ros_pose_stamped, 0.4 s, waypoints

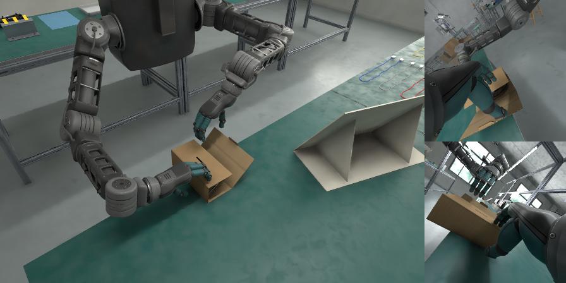R 603 -223 855, 5 61 -79, 4 79 61, 65, tips 15 7 124, 21 87 126, 4 87 125, -12 88 122. L 491 -82 911, 0 -4 -100, -1 100 -4, 76, tips 16 0 124, 21 -92 125, 4 -92 125, -12 -93 121. Base. Camera 1070 -518 1492, -60 46 -66, 60 80 1
right_pose: {position: {x: 0.6030, y: -0.2227, z: 0.8549}, orientation: {x: 0.028, y: 0.946, z: 0.323, w: 0.015}}
right_gripper: {position: 0.0654}
right_thumb: {thumb_x: 0.0152, thumb_y: 0.0068, thumb_z: 0.1240}
right_index: {index_x: 0.0210, index_y: 0.0873, index_z: 0.1256}
right_middle: {middle_x: 0.0040, middle_y: 0.0871, middle_z: 0.1253}
right_ring: {ring_x: -0.0123, ring_y: 0.0878, ring_z: 0.1218}
left_pose: {position: {x: 0.4909, y: -0.0816, z: 0.9114}, orientation: {x: 0.007, y: -1.000, z: 0.018, w: 0.002}}
left_gripper: {position: 0.0764}
left_thumb: {thumb_x: 0.0157, thumb_y: -0.0004, thumb_z: 0.1243}
left_index: {index_x: 0.0212, index_y: -0.0917, index_z: 0.1252}
left_middle: {middle_x: 0.0043, middle_y: -0.0919, middle_z: 0.1250}
left_ring: {ring_x: -0.0124, ring_y: -0.0925, ring_z: 0.1214}
base: {forward: 0.0000, left: 0.0000, turn_left: 0.000}

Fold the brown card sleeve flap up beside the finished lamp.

right_pose: {position: {x: 0.6008, y: -0.2229, z: 0.8449}, orientation: {x: 0.032, y: 0.950, z: 0.310, w: 0.008}}
right_gripper: {position: 0.0501}
right_thumb: {thumb_x: 0.0153, thumb_y: 0.0067, thumb_z: 0.1240}
right_index: {index_x: 0.0208, index_y: 0.0869, index_z: 0.1257}
right_middle: {middle_x: 0.0039, middle_y: 0.0711, middle_z: 0.1233}
right_ring: {ring_x: -0.0123, ring_y: 0.0876, ring_z: 0.1218}
left_pose: {position: {x: 0.4851, y: -0.0404, z: 0.9009}, orientation: {x: 0.007, y: -1.000, z: -0.001, w: 0.002}}
left_gripper: {position: 0.0753}
left_thumb: {thumb_x: 0.0155, thumb_y: -0.0016, thumb_z: 0.1245}
left_index: {index_x: 0.0211, index_y: -0.0922, index_z: 0.1260}
left_middle: {middle_x: 0.0044, middle_y: -0.0915, middle_z: 0.1258}
left_ring: {ring_x: -0.0123, ring_y: -0.0920, ring_z: 0.1211}
base: {forward: 0.0000, left: -0.0001, turn_left: 0.000}
